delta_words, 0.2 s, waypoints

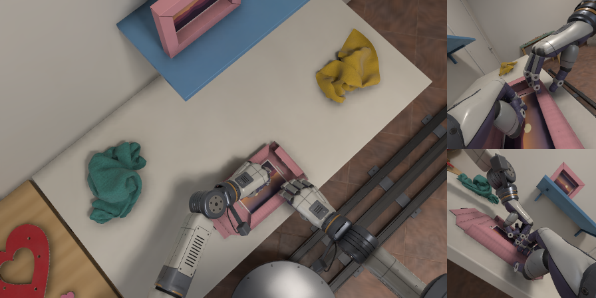R 176 1004 114, -34 87 35, -61 -49 62, 22, tips 15 29 124, 21 66 126, 4 67 125, -12 65 121, -27 67 109. L 119 1022 157, 41 91 7, -65 35 -67, 0, tips 21 -44 80, 17 -48 125, 6 -44 74, -10 -40 66, -23 -39 60. Base. Camera 1816, 0 97 24, 100 0 0

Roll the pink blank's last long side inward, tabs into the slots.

R right 1 down 4 away 1 tipnear 2 tipright 1 open 1t500500499i500497500m500504505r500500500l500500500 L right 1 down 13 away 1 tipnear 1t500500500i499495501m500500500r500500500l500500501 B500500500
